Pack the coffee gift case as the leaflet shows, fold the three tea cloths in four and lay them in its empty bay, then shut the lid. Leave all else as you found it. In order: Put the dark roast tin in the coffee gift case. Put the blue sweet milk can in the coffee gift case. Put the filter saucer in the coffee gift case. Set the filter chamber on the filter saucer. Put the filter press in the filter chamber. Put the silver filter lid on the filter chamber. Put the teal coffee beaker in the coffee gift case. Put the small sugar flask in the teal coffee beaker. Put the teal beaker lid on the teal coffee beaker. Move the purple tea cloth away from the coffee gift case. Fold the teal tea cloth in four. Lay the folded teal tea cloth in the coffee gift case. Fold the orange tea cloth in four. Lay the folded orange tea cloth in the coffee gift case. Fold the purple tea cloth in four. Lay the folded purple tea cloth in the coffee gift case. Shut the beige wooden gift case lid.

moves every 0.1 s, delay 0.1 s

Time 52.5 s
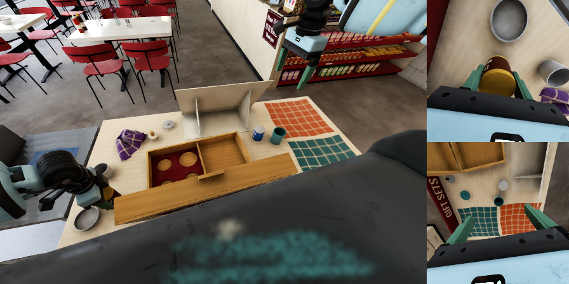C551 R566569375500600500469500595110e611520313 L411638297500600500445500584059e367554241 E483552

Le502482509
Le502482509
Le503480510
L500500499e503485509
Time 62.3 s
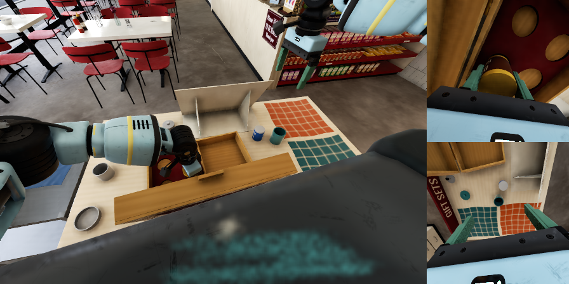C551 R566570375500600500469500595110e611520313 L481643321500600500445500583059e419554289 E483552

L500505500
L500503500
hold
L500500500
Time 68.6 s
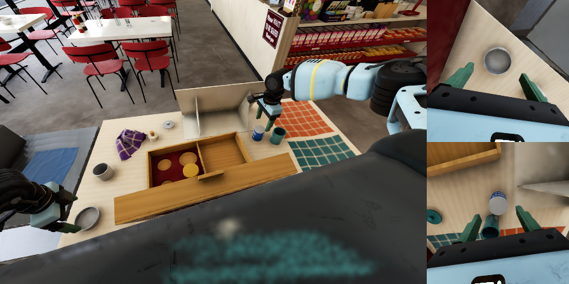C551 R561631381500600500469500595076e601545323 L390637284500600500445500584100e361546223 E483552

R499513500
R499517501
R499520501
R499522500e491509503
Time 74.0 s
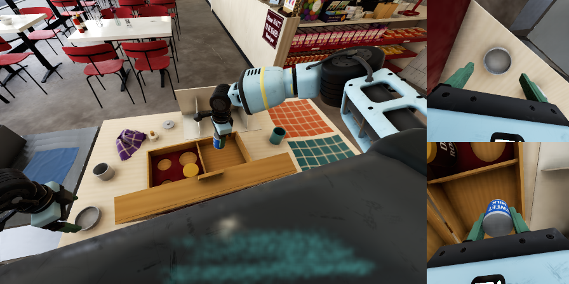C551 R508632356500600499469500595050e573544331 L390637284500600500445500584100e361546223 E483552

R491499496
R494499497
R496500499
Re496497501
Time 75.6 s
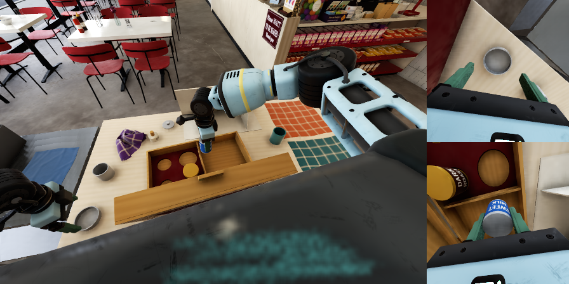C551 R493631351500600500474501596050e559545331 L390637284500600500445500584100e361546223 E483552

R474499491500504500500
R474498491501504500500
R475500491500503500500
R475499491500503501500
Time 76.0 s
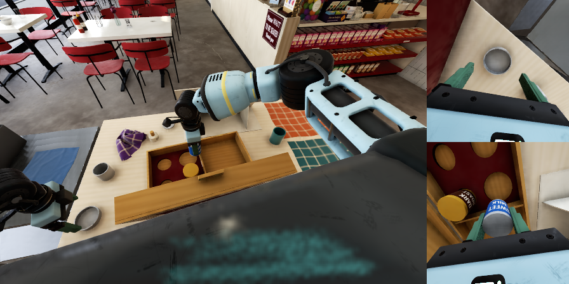C551 R480632347501600500480500598050e549546330 L390637284500600500445500584100e361546223 E483552

R475500491500503500500
R476501489500503500500
R476501487500504500500e478501494
R477501487500504500500e478500493
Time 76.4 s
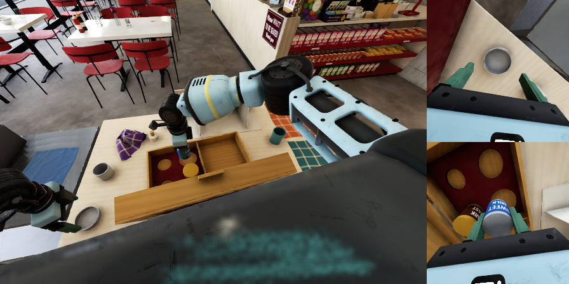C551 R470632342500600500484500599050e539548327 L390637284500600500445500584100e361546223 E483552

R477502486500503500500
R479503484500503500500
R480504483500503500500
R484504481500503500500
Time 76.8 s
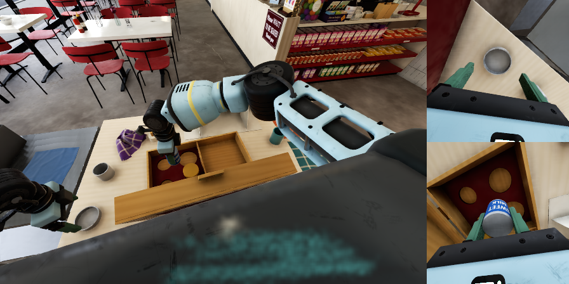C551 R460633335500600500490500599050e530549324 L390637284500600500445500584100e361546223 E483552

R488505477500503500500
R494505476500504500500
R498506475500504500500e495498498
R499506477500503500500e496497499
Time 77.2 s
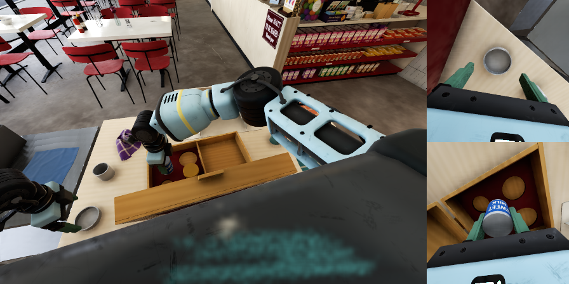C551 R456636326501600500495500600050e527550322 L390637284500600500445500584100e361546223 E483552

R499505480500502500500
R500504483500502500500
R500502486500502500500
R500502490
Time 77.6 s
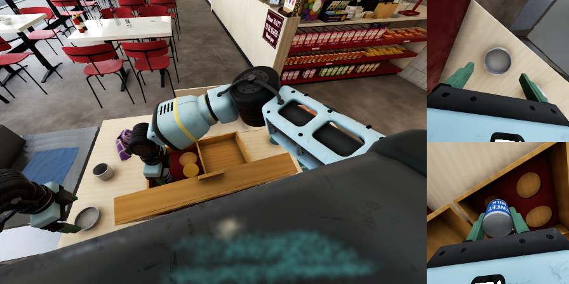C551 R456638317500600500498500600050e526550322 L390637284500600501445500584100e361546222 E483552

R500502493
R500501496500501500500
hold
hold
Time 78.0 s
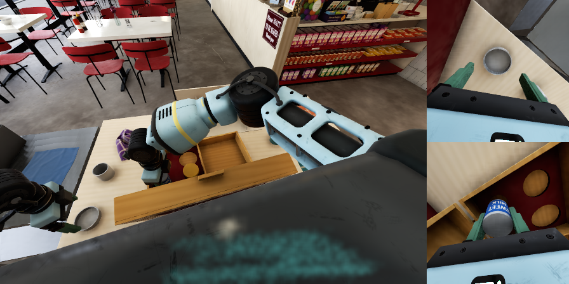C551 R456638315500600500500500600050e525550321 L390637284500600500445500584100e361546223 E483552

hold
R500502500
R500505500
R500509500
R500510501
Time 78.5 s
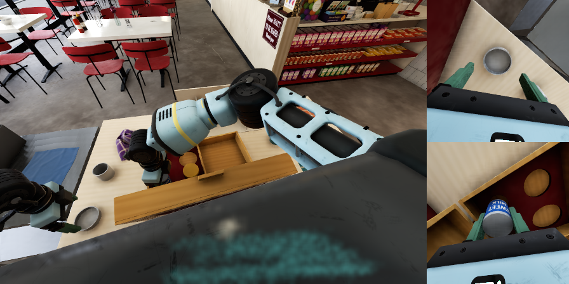C551 R456640315500600500500500600050e525552321 L390637284500600500445500584100e361546223 E483552

R500511500
R500511500
R500510500
R500507500
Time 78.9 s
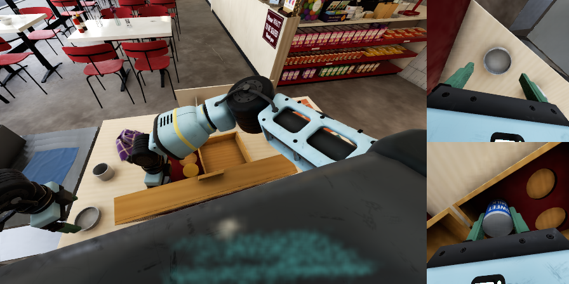C551 R456645315500600500500500600050e524555320 L390637284500600500445500584100e361546223 E483552

hold
hold
hold
R500500499499500500514
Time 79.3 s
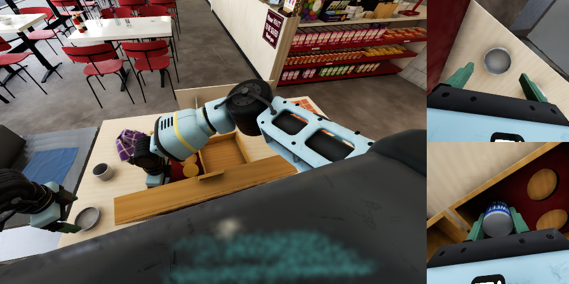C551 R456647315500600500500500600050e524556320 L390637284500600500445500584100e361546222 E483552

hold
R500500500500500500500
hold
R500496500
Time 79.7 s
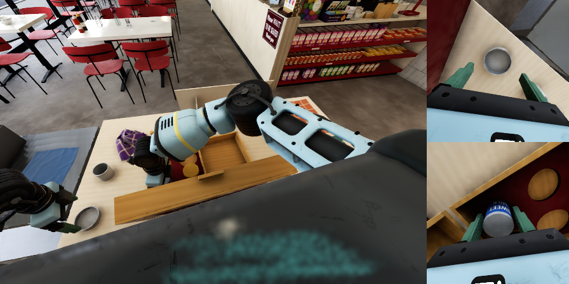C551 R456647315500600500500500600064e524556320 L390637284500600500445500584100e361546223 E483552

R500490500500499500500e500490501
R501481501
R501473501500498500500
R504467504500497500500
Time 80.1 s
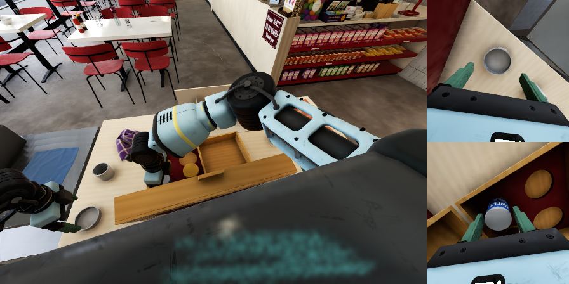C551 R456639316500600500498500600064e525550322 L390637284500600500445500583100e361546223 E483552

R509463508500497500500
R518466515500497500500e522475510
R529476523499497499500e530479512
R536484526499497499500
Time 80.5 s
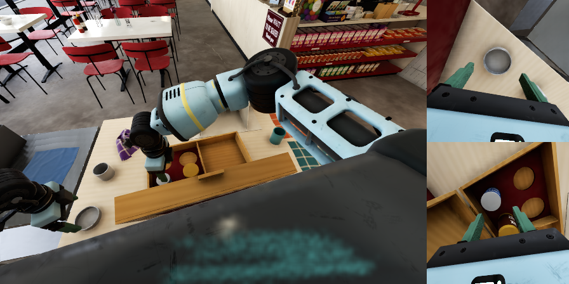C551 R466625324500600500493500600064e535540326 L390637284500600500445500584100e361545223 E483552

R540489524500497500500
R542489522500496500500
R544493519500496500500e542490507
R545495518500497500500e542490504
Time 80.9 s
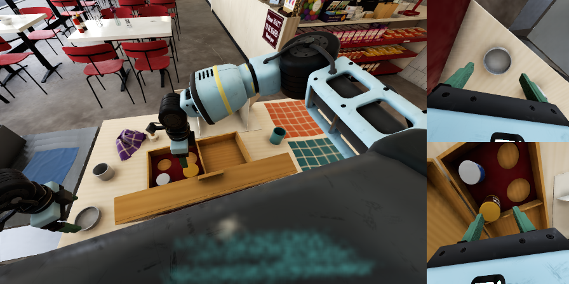C551 R482621332500600500488500599064e553536330 L390637284500600500445500584100e361546223 E483552

R545495517500497500500e543492502
R545494517500497500500e543493499
R545495517500497499500e542495497
R545494517500497499500e541495495
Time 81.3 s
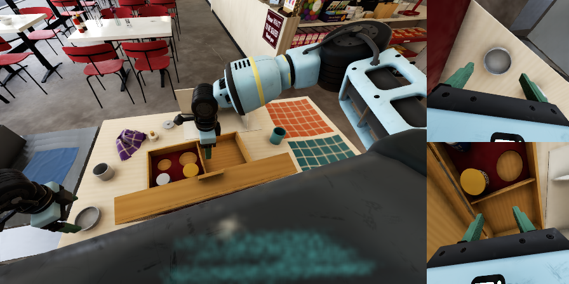C551 R502618339500600500483500599064e573533330 L390637284500600501445500584100e361546223 E483552

R545495517500497500500e541497493
R545494517500497500500e540497491
R545494517500497500500e538497489
R545495515500497500500e537499487
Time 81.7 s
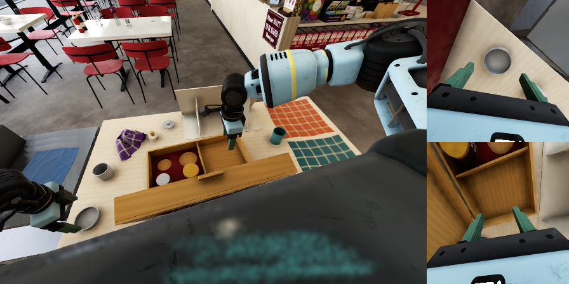C551 R522616346500600500479500598064e591531326 L390637284500600500445500584100e361546222 E483552

R546495514500497499500e538499484
R547496510500497499500e536500482
R548497505500497500500e537502480
R548497503500497500500e537503478
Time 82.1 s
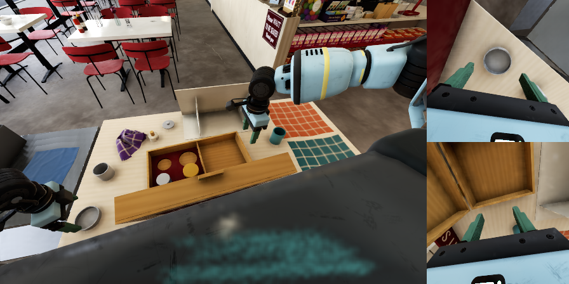C551 R543614351500600500474500597064e607532319 L390637284500600501445500583100e361546223 E483552

R549497502500497499500e535504476
R544496502500497500500e531504476
R538497502500497500500e525504479
R530500501e518504484
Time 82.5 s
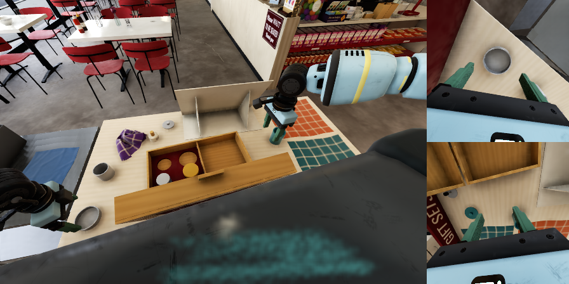C551 R564613352500600499469501595064e621534308 L390637284500600500445500584100e361546223 E483552

R521498501500499500500
R513498501500499500500
hold
hold
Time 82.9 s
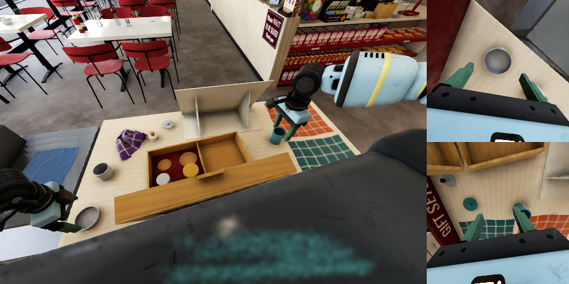C551 R568612352500600499468501595064e625535305 L390637284500600501445500583100e361546223 E483552

R500500500
hold
L500501500
L500505500
L500510500
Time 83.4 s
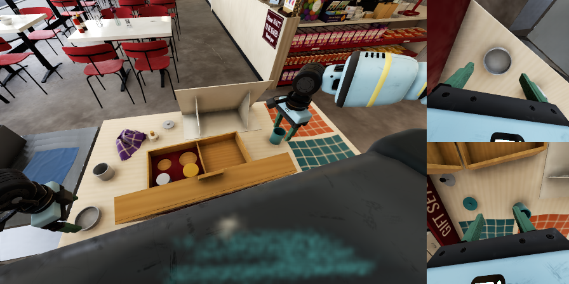C551 R568612352500600499468501595064e625535305 L390638284500600500445500583100e361546223 E483552

L500514500
L500517500
L499521500
L500522499
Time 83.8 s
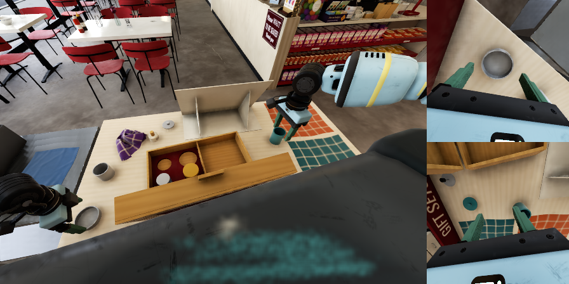C551 R568612352500600499468501595064e625535305 L390646284500600500445500583100e362549226 E483552

L500519500
L500514500
L500510500
L500507500
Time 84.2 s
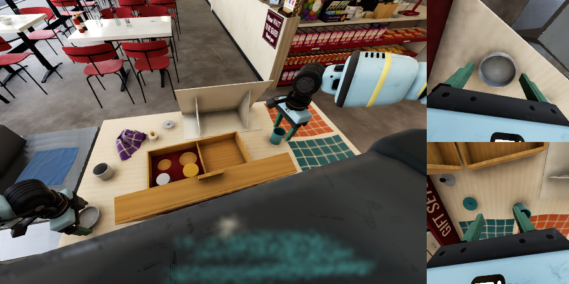C551 R568612352500600499468501595064e625535305 L390652284500600500445500583100e363551229 E483552

hold
hold
L500499500500500500460
L500499500500500500460
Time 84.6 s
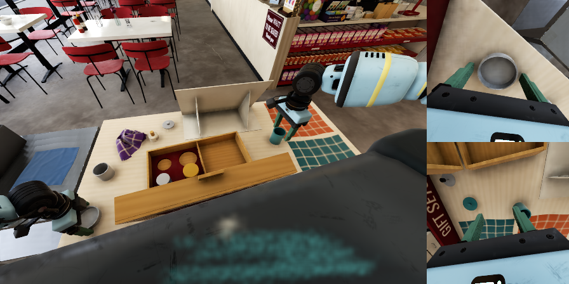C551 R568612352500600499468501595064e625535305 L390653284500600500445500583098e363552229 E483552

L500500500500500500460
L500500500500500500460
L500500500500500500490
L500500500500500500490
L500500500500500500490
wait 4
L500497500
L500494501
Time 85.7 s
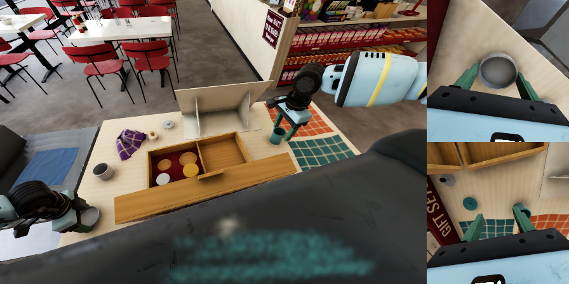C551 R568612352500600499468501595064e625535305 L390653284500600500445500584080e363552229 E483552

L500490501
L500487501
L500483501
L501480502
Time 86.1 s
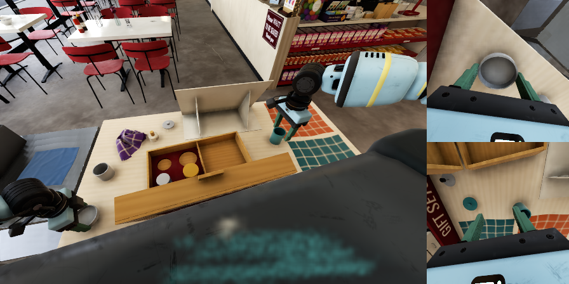C551 R568612352500600499468501595064e625535305 L390648285500600500445500584080e362550227 E483552

L504478505500502500500
L508478510500504500500e500489505
L514485516500506500500
L519493521499507500500
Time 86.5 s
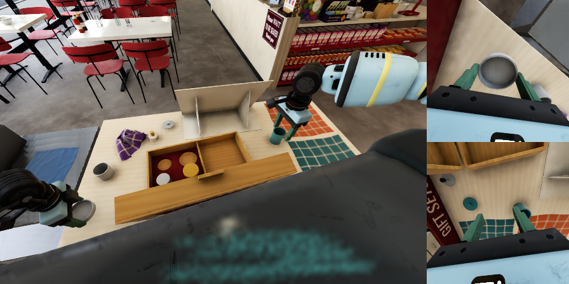C551 R569612352500600499468501595064e625535305 L393639288500600501449499586080e362546229 E483552

L521497523499508500500
L521498523500508500500
L521498523501508500500
L521498523501508500500
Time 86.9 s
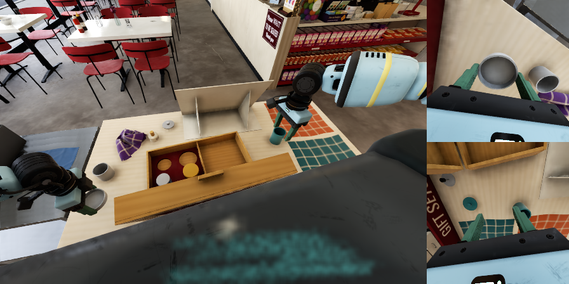C551 R569612352500600499468501595064e625535304 L402637298500600500459500591080e366546241 E483552

L521498523500508500500
L522498523500508500500
L521498523500508500500e515498527
L521499523500508500500
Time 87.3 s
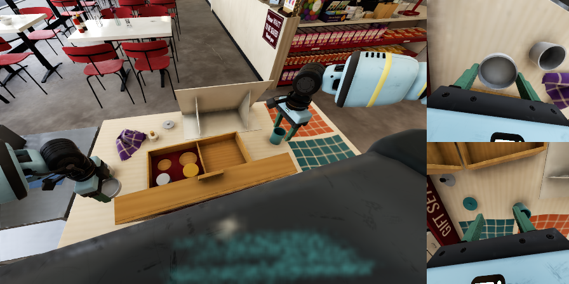C551 R568612352500600499468501595064e625535304 L411637308500600500471500596080e372546253 E483552

L521498523500508500500
L522499522500508500500
L522498522501508500500
L523499522500508500500
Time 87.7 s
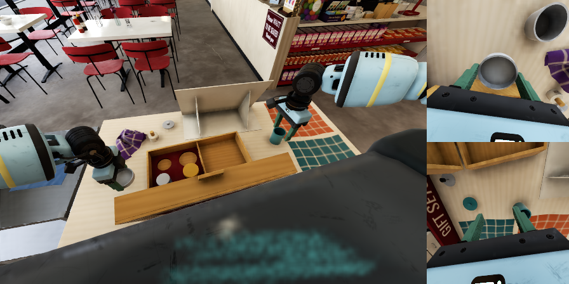C551 R568612352500600499468501595064e625535305 L420636318500600500483500598080e380547264 E483552

L523499521500508500500
L523499520500508500500
L524500520500508500500
L524500520500508500500
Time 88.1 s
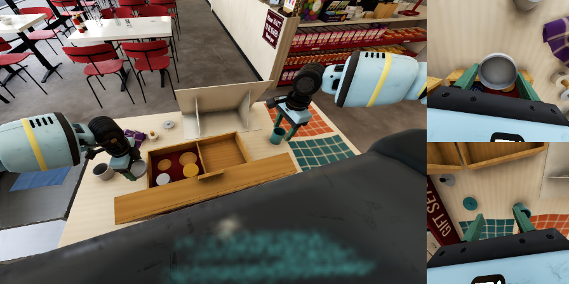C551 R568612352500600499468501595064e625535305 L430636327500600500495500600080e389549273 E483552

L524500519501508500500
L525500519501508500500e524501518
L526502517500508500500
L527502515500508500500
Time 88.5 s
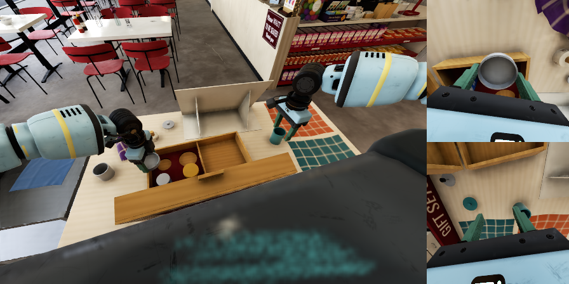C551 R569612352500600499468501595064e625535305 L441636335500600500507500600080e399550281 E483552

L528503511500508500500
L529504510500508500500
L529505510500509500500
L529505510501508500500
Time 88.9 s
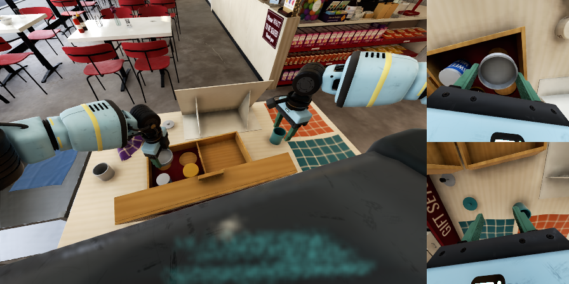C551 R568612352500600499468501595064e625535305 L454638341500600500520500598080e410554286 E483552

L528505509501506500500
L526506509500504500500
L522507508500502500500
L519509506
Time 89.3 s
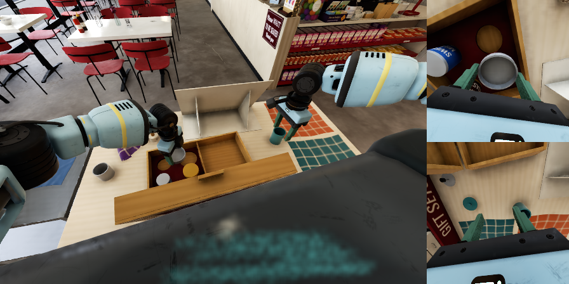C551 R568612352500600499468501595064e625535305 L466640345500600500528500596080e421557290 E483552

L515508504
L512507503
L508506503
L506505502
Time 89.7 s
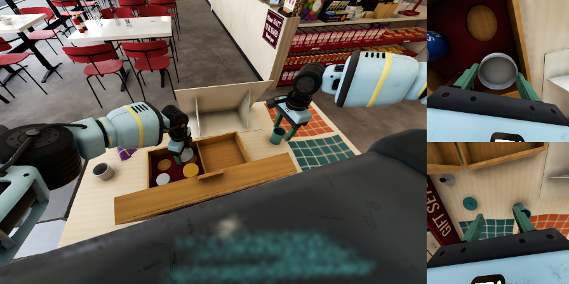C551 R568612352500600499468501595064e625535305 L472644346500600500528500596080e428560291 E483552

L503502501
hold
hold
L501502500
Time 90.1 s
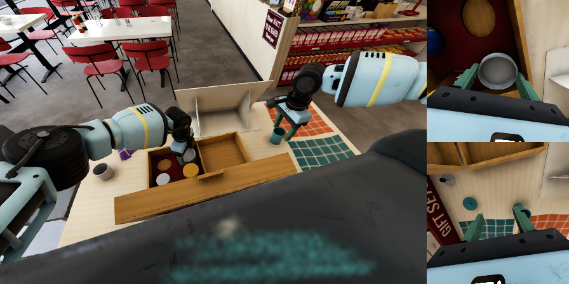C551 R568612352500600499468501595064e625535305 L473645347500600500528500596080e429561291 E483552

L502504501
L503506501
L503506501
L503506500
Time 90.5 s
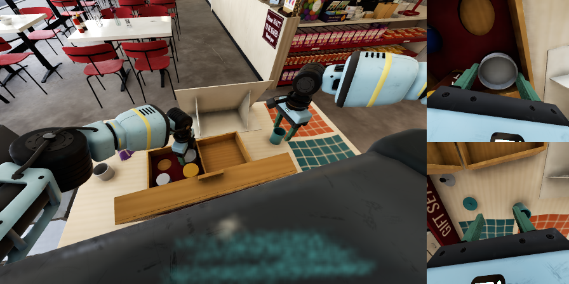C551 R568612352500600499468501595064e625535305 L474647347500600500528500596080e431562291 E483552

L502505500
hold
hold
L501500500
hold
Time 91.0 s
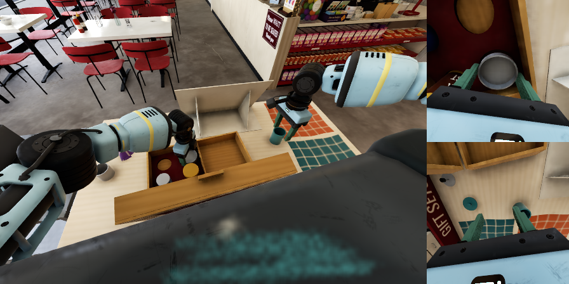C551 R568612352500600499468501595064e625535305 L475648347500600500528500596080e432563291 E483552

L500500500
L499500500
L497500500
hold
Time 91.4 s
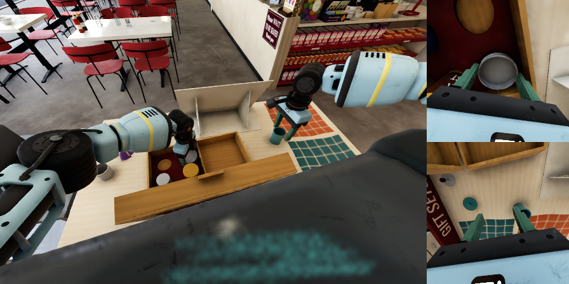C551 R568612352500600499468501595064e625535305 L474648347500600500528500596080e431563291 E483552

hold
hold
L499499499
L498499499
L498500500
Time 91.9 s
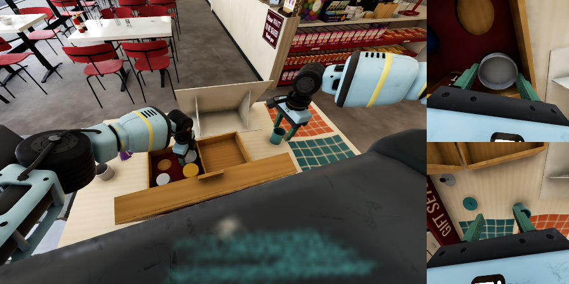C551 R568612352500600499468501595064e625535305 L474648347500600500528500596080e430563291 E483552

hold
hold
hold
L500502500
L500505500
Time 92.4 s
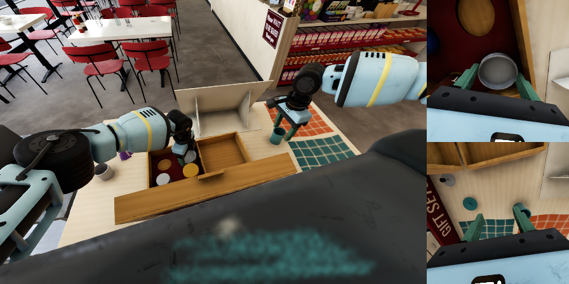C551 R568612352500600499468501595064e625535305 L473648347500600500528500596080e431563290 E483552

L500506500
L500505500
hold
hold
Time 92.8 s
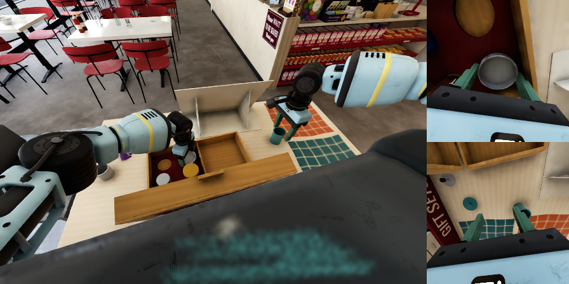C551 R568612352500600499468501595064e625535305 L473651347500600500528500596080e431565290 E483552

hold
L500500500500501500510
L500500500500501500506
hold
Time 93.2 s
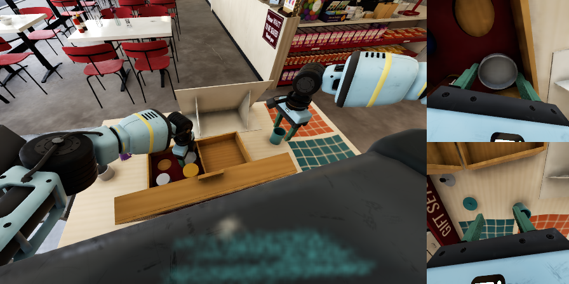C551 R568612352500600499468501595064e625535305 L473651347500600500529500596088e431565290 E483552

hold
hold
hold
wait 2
L500494500
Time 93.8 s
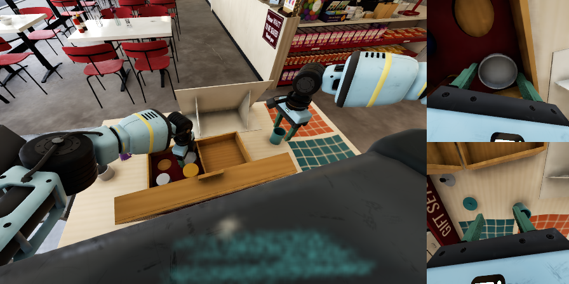C551 R568612352500600499468501595064e625535305 L473651347500600500529500596086e431565290 E483552

L500486500
L499477500
L496473499
L485472496
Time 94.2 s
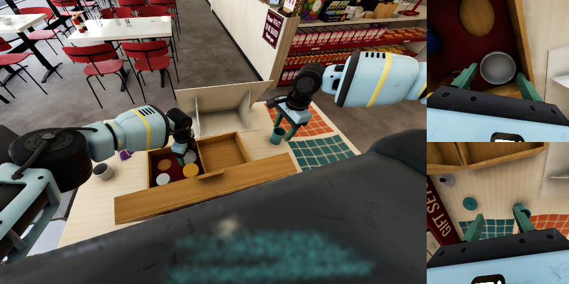C551 R568612352500600499468501595064e625535305 L473643347500600500529500596086e427559291 E483552

L472475493
L462483492
L458491490
L456494489e464489486
